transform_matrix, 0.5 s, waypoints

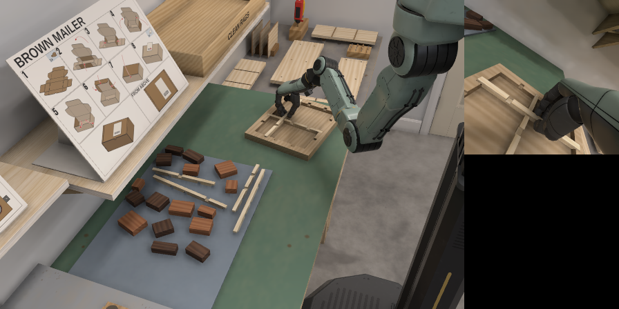R 488 -444 38, 4 0 -100, 98 -21 4, 6, tips 19 42 148, 30 68 150, 8 68 150, -13 51 67. Base. Camera 122 996 1050, 30 -71 -64, -93 -36 -3
matrix: 0.210 0.977 0.038 0.488 0.978 -0.210 0.004 -0.444 0.012 0.036 -0.999 0.038; gripper: 0.006; thumb: 0.019 0.042 0.148; index: 0.030 0.068 0.150; middle: 0.008 0.068 0.150; ring: -0.013 0.051 0.067
base: 0.000 0.000 0.000

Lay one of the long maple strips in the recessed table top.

matrix: 0.209 0.977 0.039 0.488 0.978 -0.209 0.004 -0.443 0.012 0.037 -0.999 0.036; gripper: 0.000; thumb: 0.021 0.064 0.140; index: 0.028 0.056 0.145; middle: 0.007 0.057 0.145
